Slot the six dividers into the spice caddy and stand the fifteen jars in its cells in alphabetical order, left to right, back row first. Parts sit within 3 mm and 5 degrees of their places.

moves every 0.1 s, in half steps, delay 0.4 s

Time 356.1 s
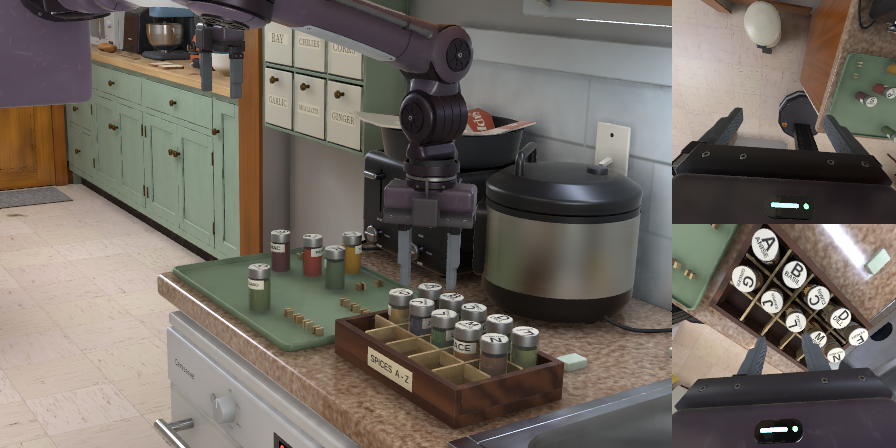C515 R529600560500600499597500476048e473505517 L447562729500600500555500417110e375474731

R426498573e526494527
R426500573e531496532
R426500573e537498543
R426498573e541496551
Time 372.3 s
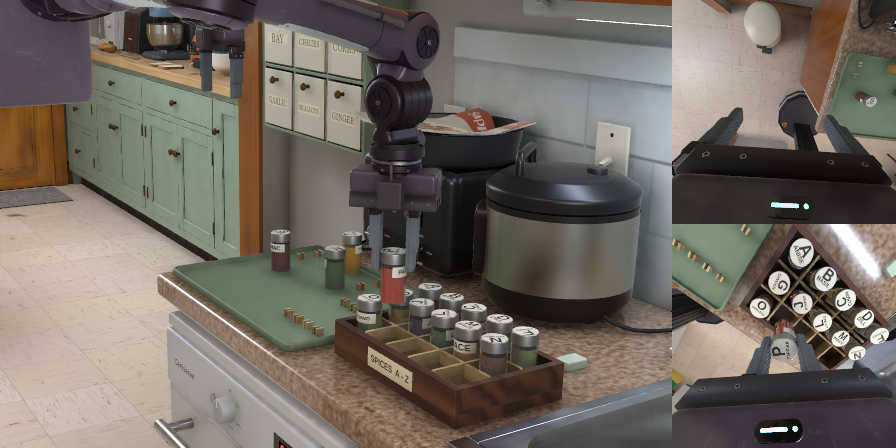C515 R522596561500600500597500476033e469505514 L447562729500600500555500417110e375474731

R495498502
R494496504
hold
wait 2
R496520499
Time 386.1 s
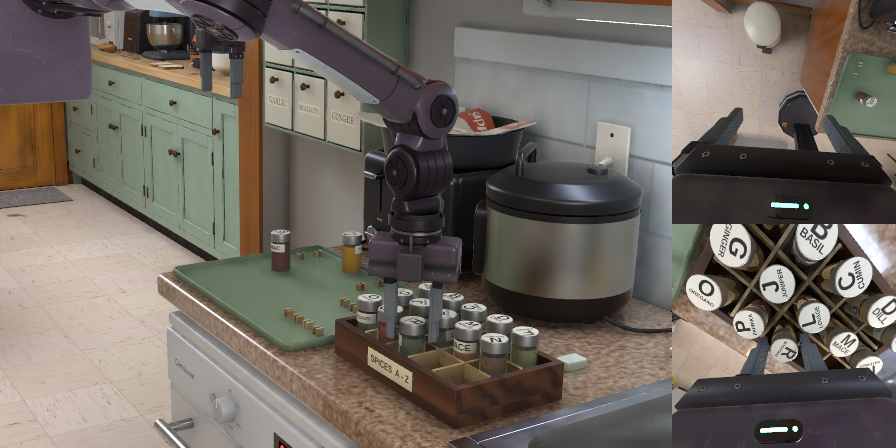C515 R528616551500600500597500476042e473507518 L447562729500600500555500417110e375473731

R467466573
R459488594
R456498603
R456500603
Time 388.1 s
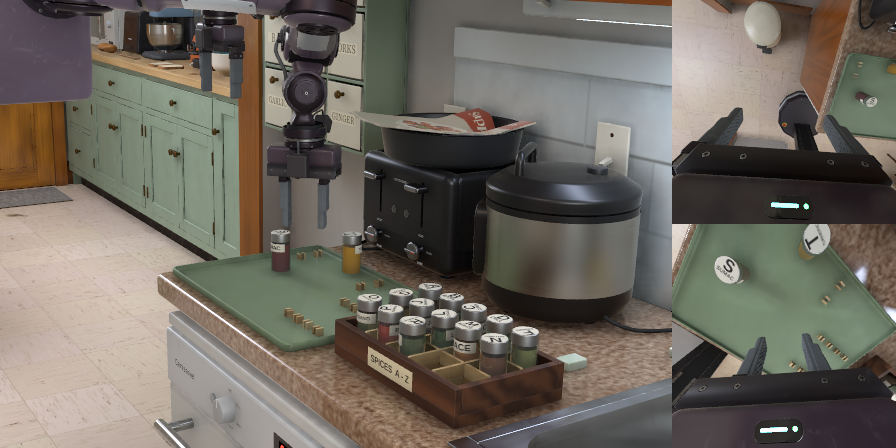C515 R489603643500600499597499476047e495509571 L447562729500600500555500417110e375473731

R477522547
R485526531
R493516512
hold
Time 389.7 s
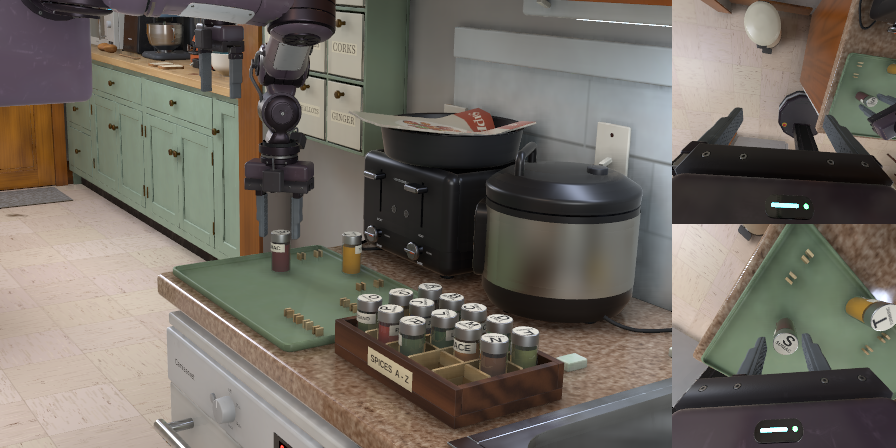C515 R479616667500600500597500476047e489515601 L447562729500600500555500417110e375473731

hold
hold
hold
hold
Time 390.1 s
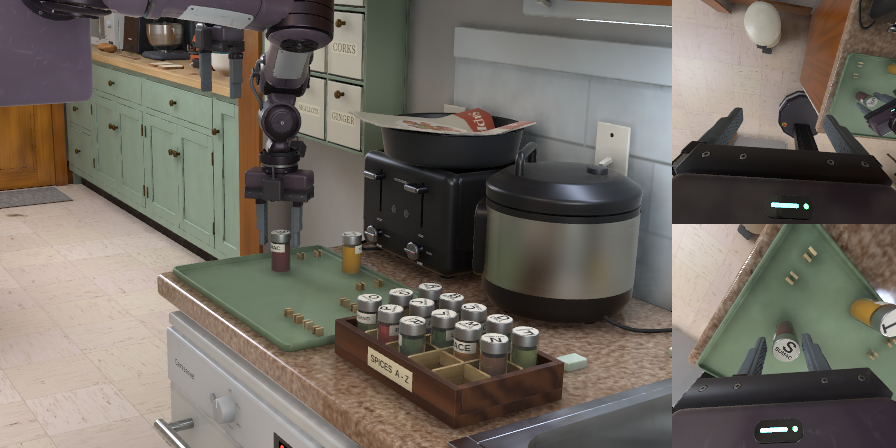C515 R479619667500600500597500476047e488517601 L447562729500600500555500417110e374473731

hold
hold
hold
hold
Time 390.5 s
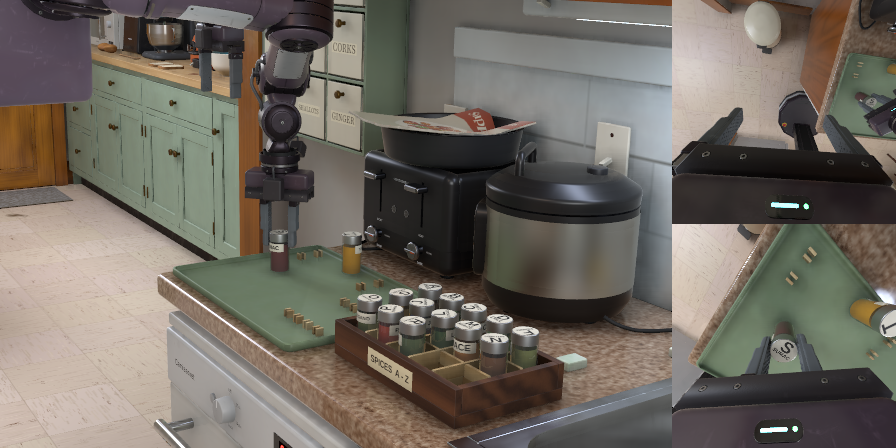C515 R479619667500600500597500476033e488517601 L447562729500600500555500417110e375473731

R499498496
R500500494
R500500494
R500500494
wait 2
R499478496
R502452494e505472498
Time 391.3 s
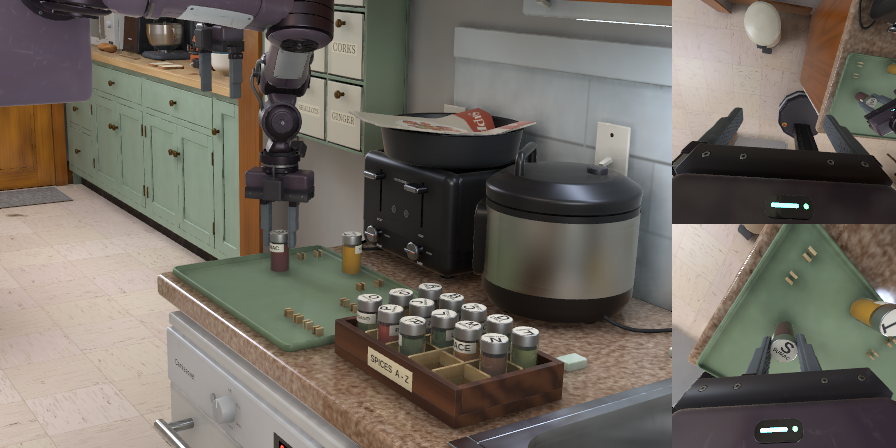C515 R479619667500600500597500476033e488517601 L447562729500600500555500417110e375473731

R504428489e511458487
R506416477e515454469
R518426449e520454450
R530448428e521450435
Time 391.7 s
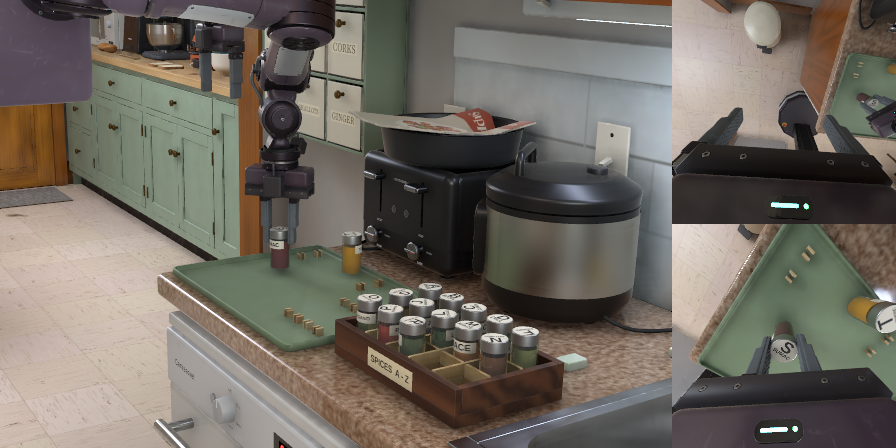C515 R479614667500600500597500476033e489514600 L447562729500600500555500417110e375473731

R537472411e517462425
R539486406e514480416
R539496404e508490414
R539498404
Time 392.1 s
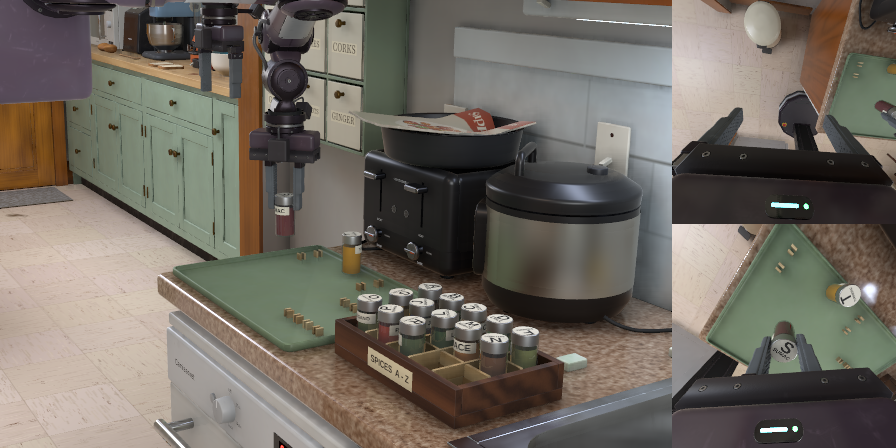C515 R483599657501600500597499476033e494503588 L447563729500600500555500417110e375473731

R539496406
R539496406
R539496404
R539496404
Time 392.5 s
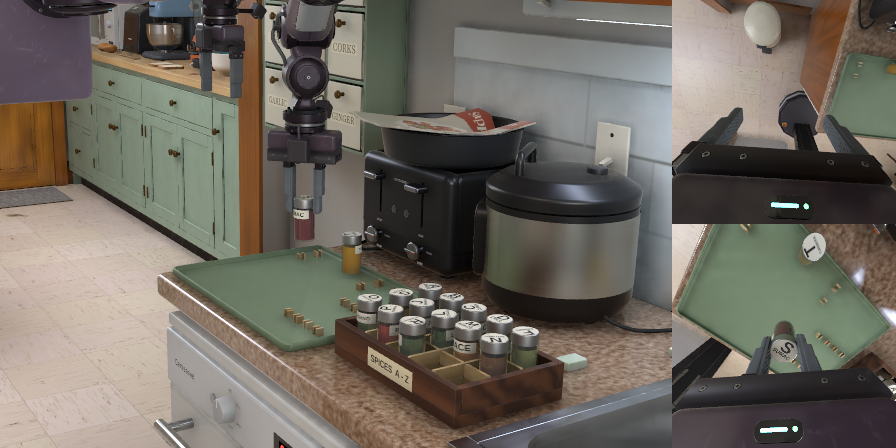C515 R493597636500600500597500476033e496500568 L447562729500600500555500417110e375473731

R539496406e474494425
R539496406e472496432
R540494408e468502431
R541494406
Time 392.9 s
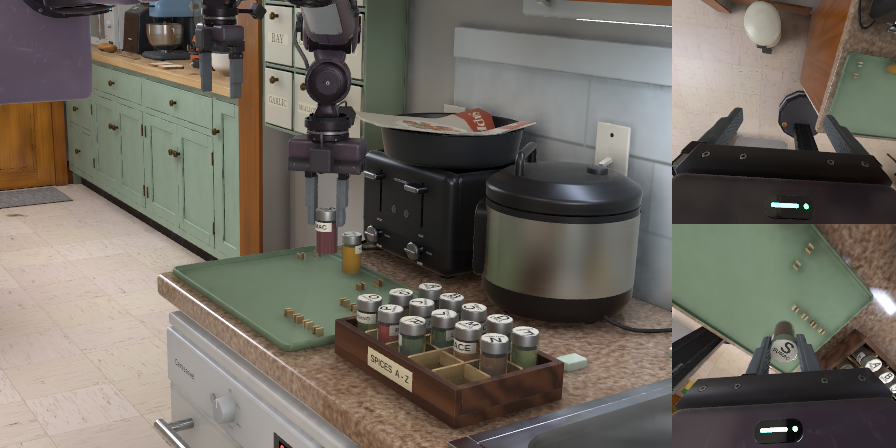C515 R502597615500600500597500476033e492500547 L447562729500600500555500417110e375473731

R539496406
R537496405
R539496406
R538494407
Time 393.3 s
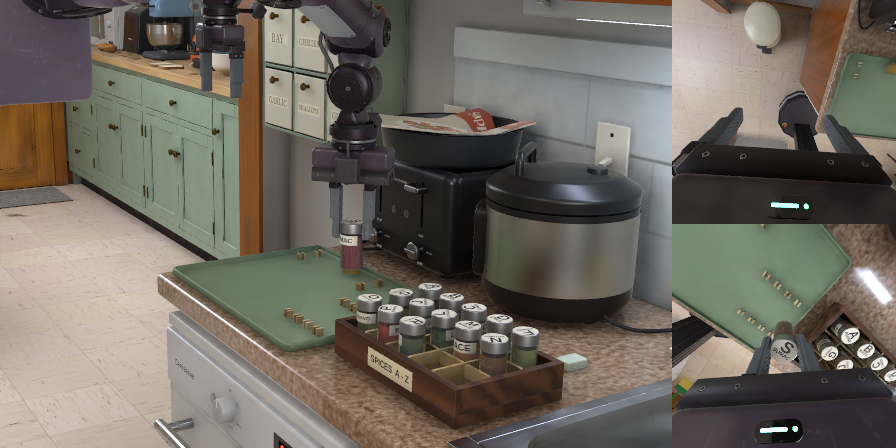C515 R511596594500600500597500476033e484500530 L447562729500600500555500417110e375473731

R538494407
R538496407
R535496410
R532496418
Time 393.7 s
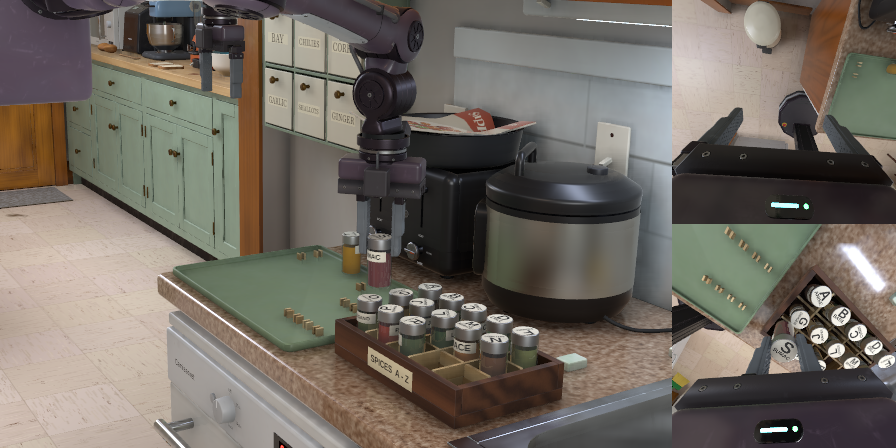C515 R519596575499600500597501476033e477502521 L447562729500600500555500417110e375473731

R529496426
R526498435
R518502449
R514504462
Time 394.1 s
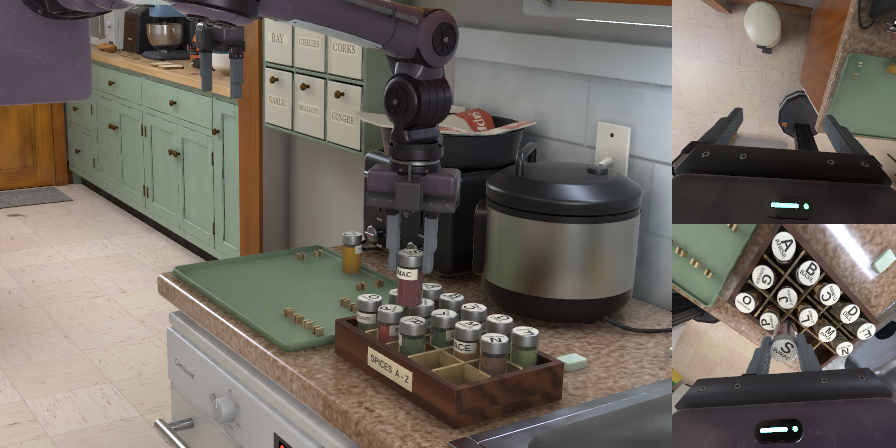C515 R528595555499600501597501476033e470504515 L447562729500600500555500417110e375473731

R508502479
hold
hold
hold
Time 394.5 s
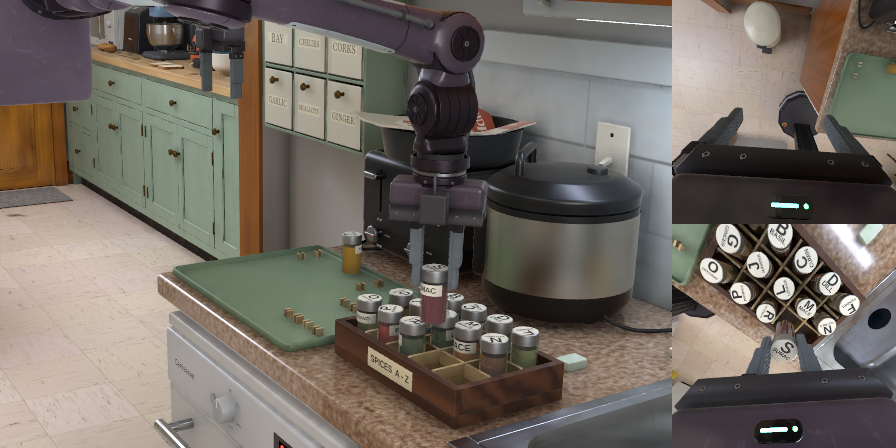C515 R534596541499600501597501476033e469504513 L447562729500600500555500417110e375473731

hold
hold
R495496502
R494496504
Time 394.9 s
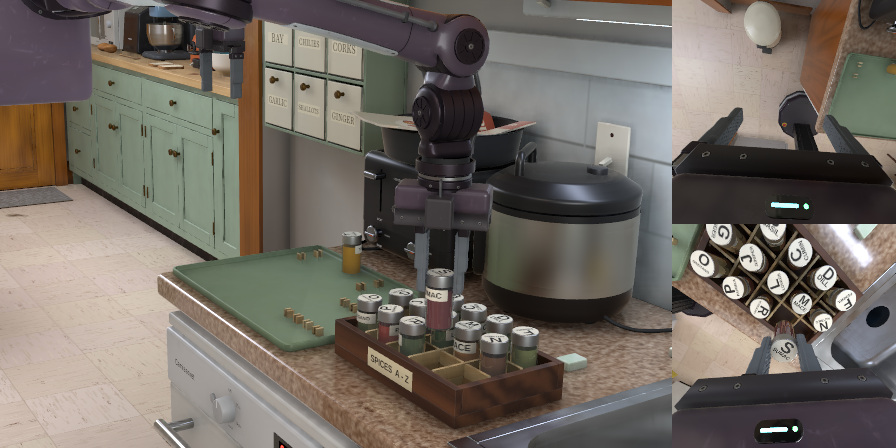C515 R535596540500600500597500476033e469504513 L447562729500600500555500417110e375473731

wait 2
R495520502
R495544502
R497560501
R499566502
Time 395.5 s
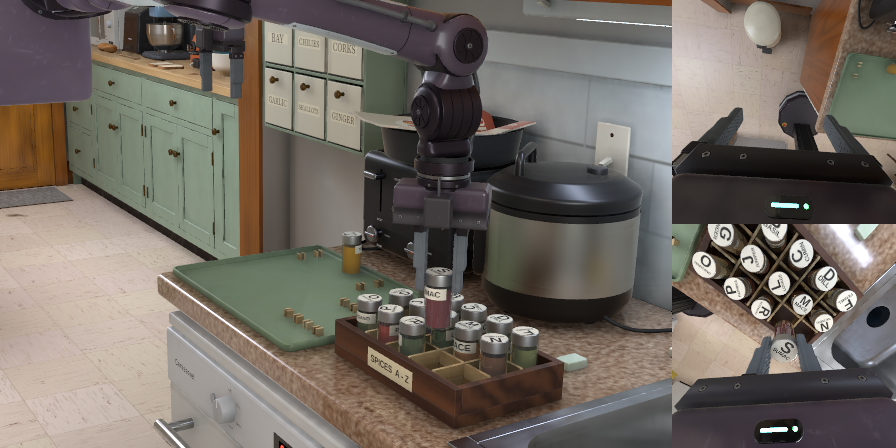C515 R534596540500600500597500476033e469505513 L447562729500600500555500417110e375473731

R496558501
R496540501
R496518501
hold
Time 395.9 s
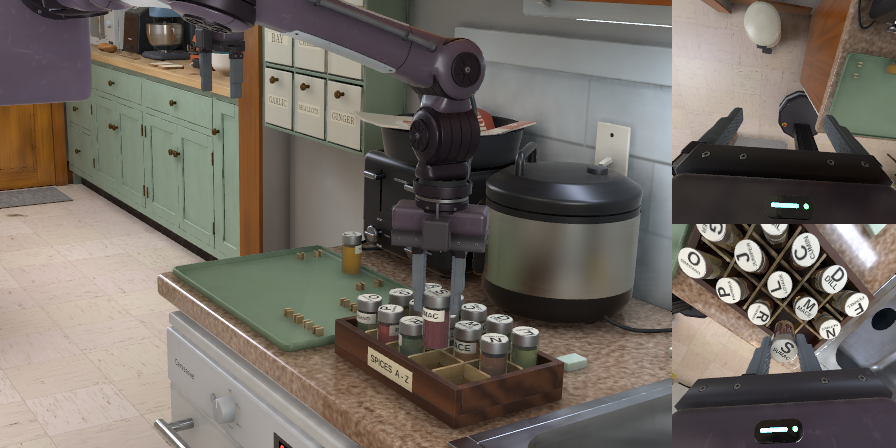C515 R534605541499600500597501476033e471505515 L447562729500600500555500417110e375473731

hold
hold
R498500499
R500502500
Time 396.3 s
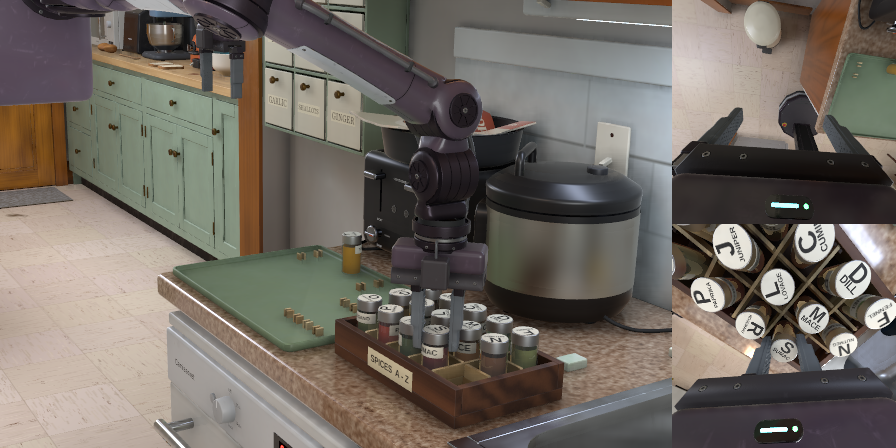C515 R534615541500600500597500476033e474507518 L447562729500600500555500417110e375473731

R498502499
R498502499500500500510
R496500501500500500509
hold
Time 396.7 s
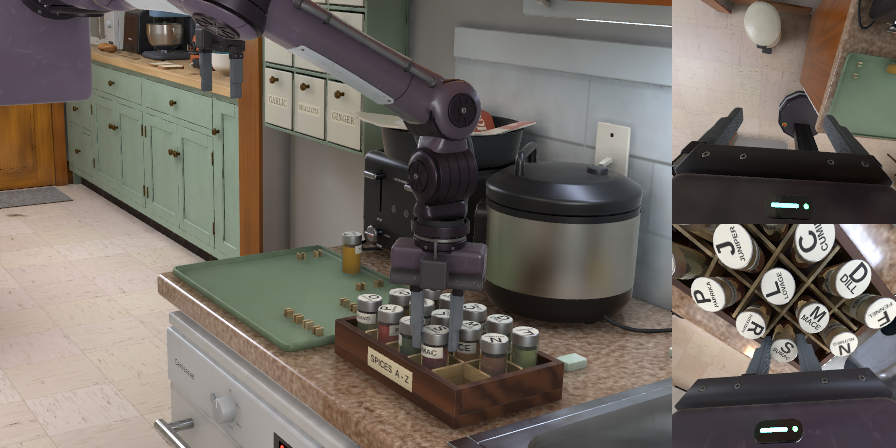C515 R534615540500600500597500476033e474507518 L447562729500600500555500417110e375473731

hold
hold
hold
hold
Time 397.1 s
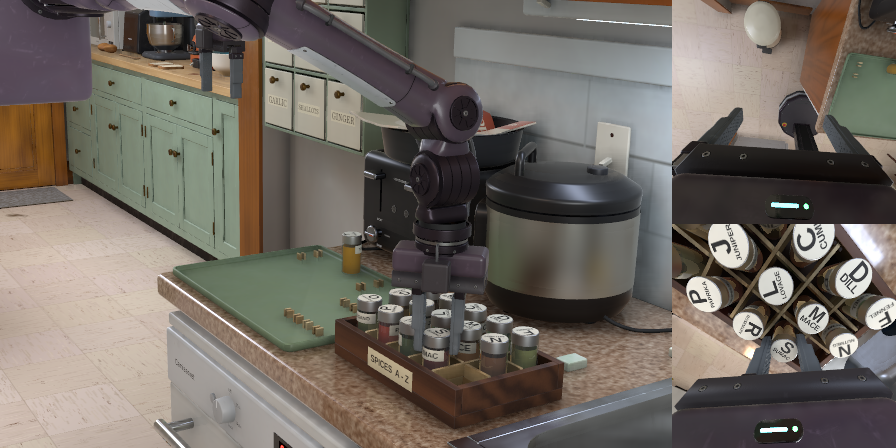C515 R534616540500600500597501476033e474507519 L447562729500600500555500417110e375473731

hold
R497474501
R497452503
R492442523
R487442548498500499506
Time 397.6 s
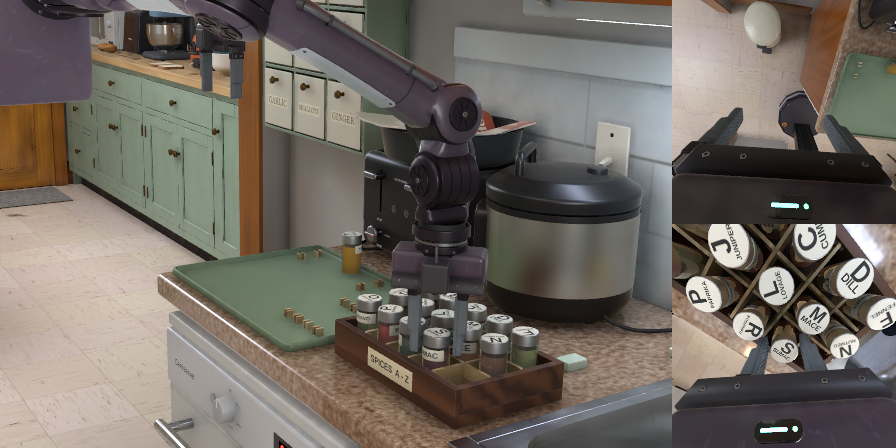C515 R534616540499600500597501476042e474507519 L447562729500600500555500417110e375473731

R481462574500502500500
R478488594503504499500
R478500601503508499500e531494531
R478498603504512499500e534492536
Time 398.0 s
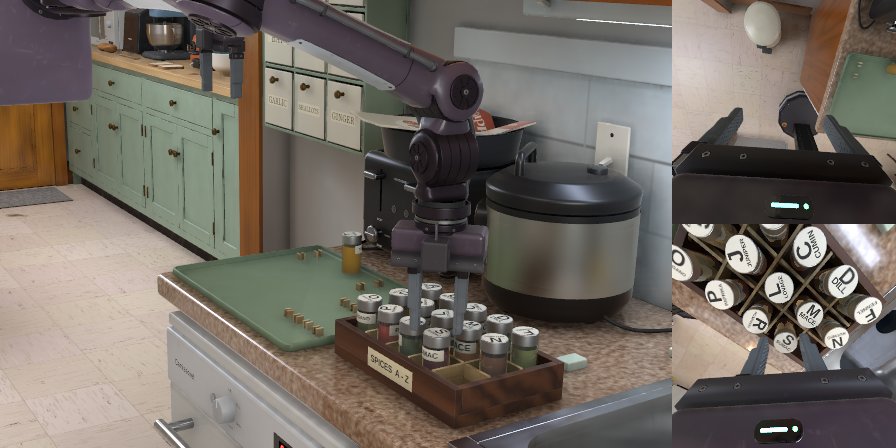C515 R534606544500600500597500476042e472505516 L447562729500600500555500417110e375473731

R478498603504512499500e534494540
R476498602504512499500
R476496602505512498500
R476498602505512498500
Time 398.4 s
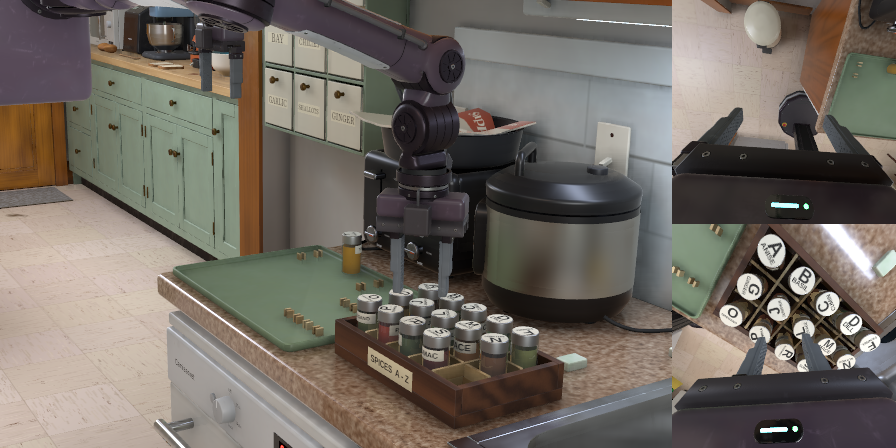C515 R530603562501600501596500472048e475505519 L447562729500600500555500417110e375473731

R478498603505512498500
R478498603505512498500e535500562
R478498601505512498500e535500568
R478496601505512498500e528504568
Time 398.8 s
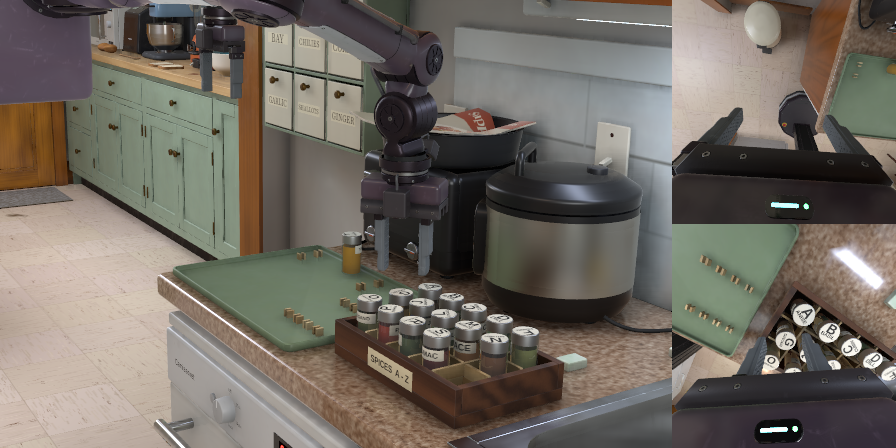C515 R526603584502600504593500463048e482504528 L447562729500600500555500417110e375473731

R476498600505512498500e528506574
R478498601505512498500
R478496601505512498500
R478498601505514498500
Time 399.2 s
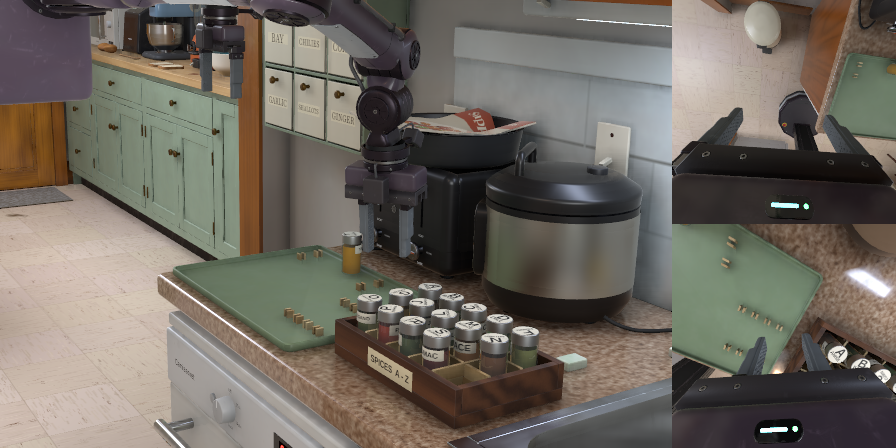C515 R521603607504600507589499455048e489504540 L447562729500600500555500417110e375473731

R478500596505514498500
R479498592506514496500
R481500580506514496500e500508575
R486502567503512497500
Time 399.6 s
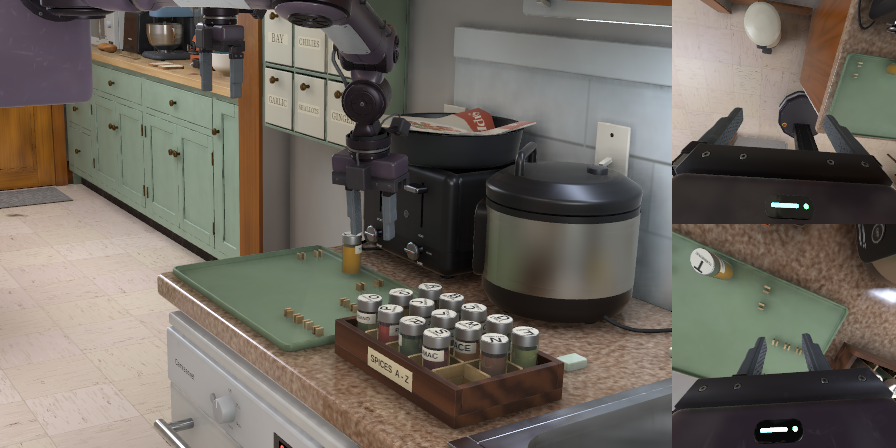C515 R517603630507599510584500446048e494506556 L447562729500600500555500417110e375474731

R486508563
R484516560
R489522547
R492524529
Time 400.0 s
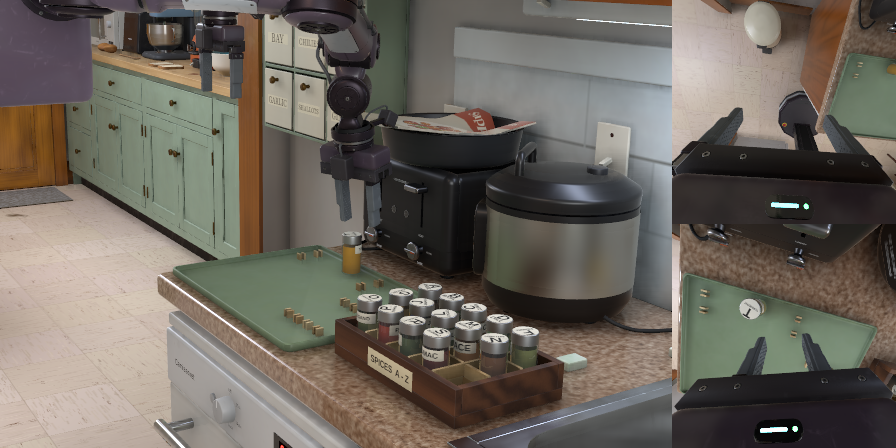C515 R512604653511599513577500436048e495509577 L447562729500600500555500417110e375473731

R494516511
hold
hold
hold
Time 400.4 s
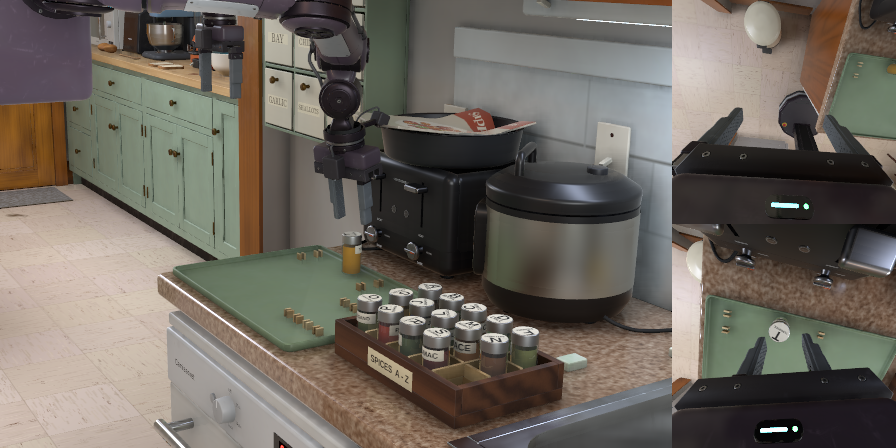C515 R510608665511599512576500435048e493513588 L447562729500600500555500417110e375473731

hold
R501498498500502500500
R501498496
hold
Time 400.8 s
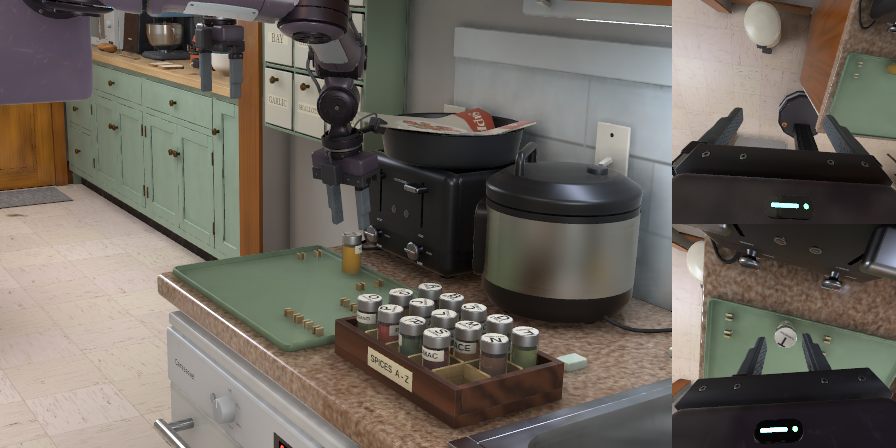C515 R510609666511599513576500435048e493513588 L447562729500600500555500417110e374473731

hold
R499520496
R501542498
R498546499
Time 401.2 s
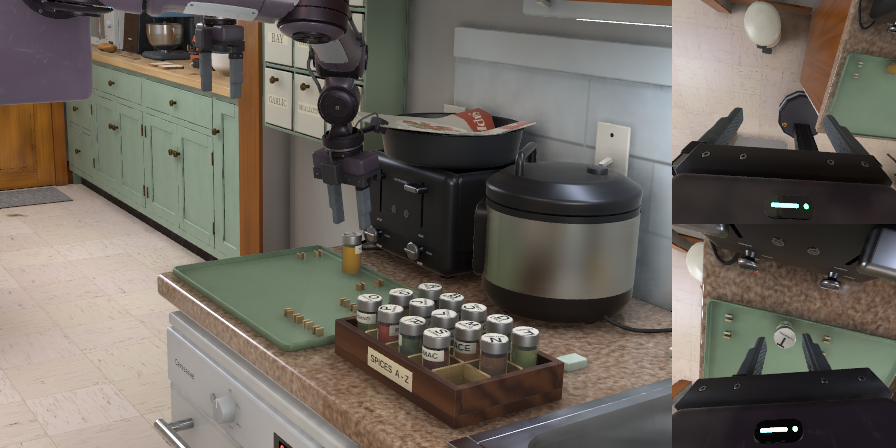C515 R510609666511599513575500434048e493513588 L447562729500600500555500417110e375473731

R498534499e493514514
R499518497
R499504497
hold
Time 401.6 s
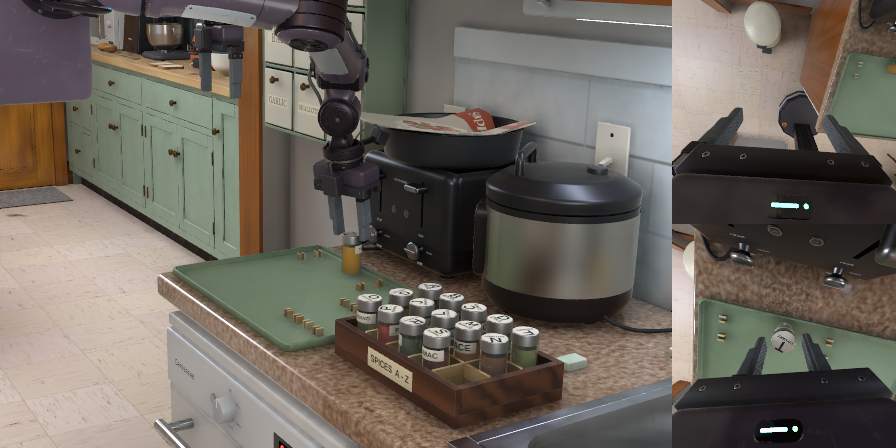C515 R510616666511599513576500434048e492517590 L447562729500600500555500417110e375473731

R497498497502500501474
R499498497
hold
R499498497
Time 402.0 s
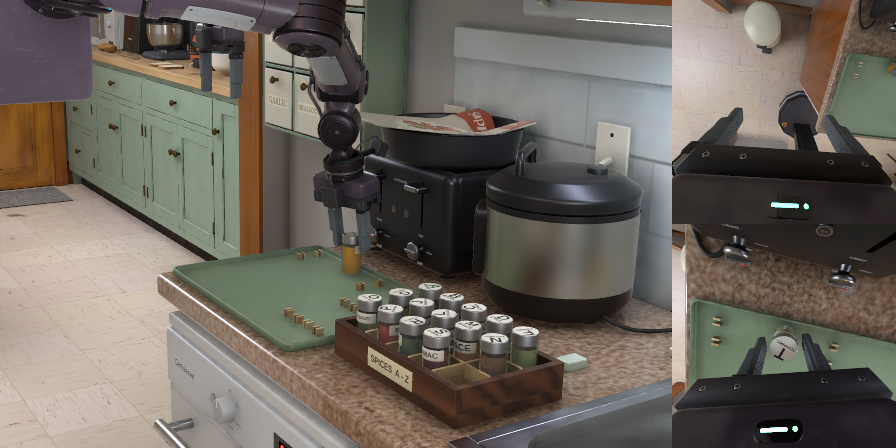C515 R510619666511599513575500434048e492518591 L447562729500600500555500417110e375473731

hold
hold
hold
hold
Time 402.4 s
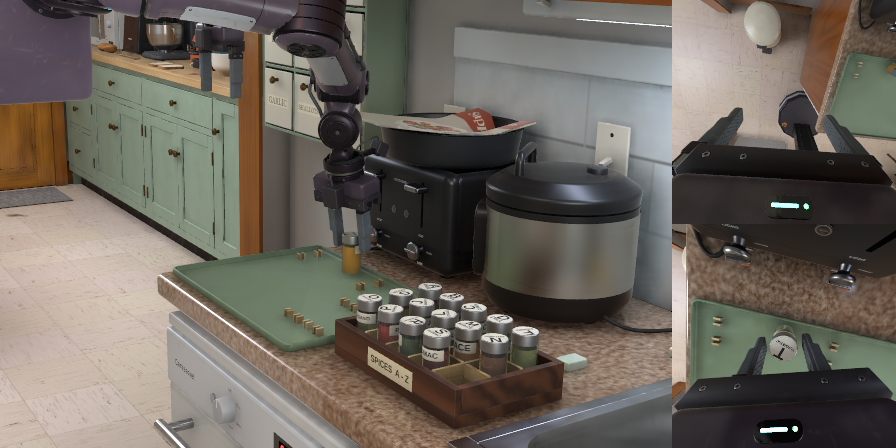C515 R510619666511598513576500434043e492518590 L447562729500600500555500417110e375473731

R499476497
R499450496
R500426487
R501416473
R511426447e513458454
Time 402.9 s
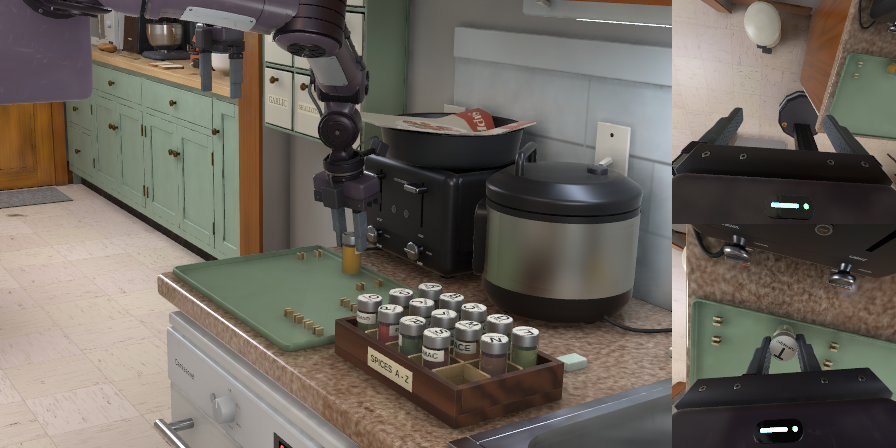C515 R510619666511599513576500434032e492518590 L447562729500600500555500417110e375473731

R518450421
R520472405500498500500
R522488397
R522496397500494500500
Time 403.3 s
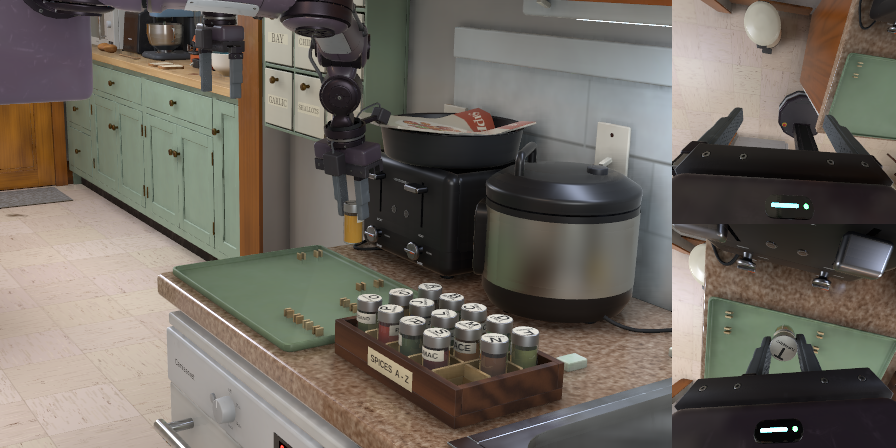C515 R511601660511598513575500434032e495508581 L447562729500600500555500417110e375473731

R520496399500490500500
R520496399498488499500e484488422
R520496399498488499500
R521494401500488500500
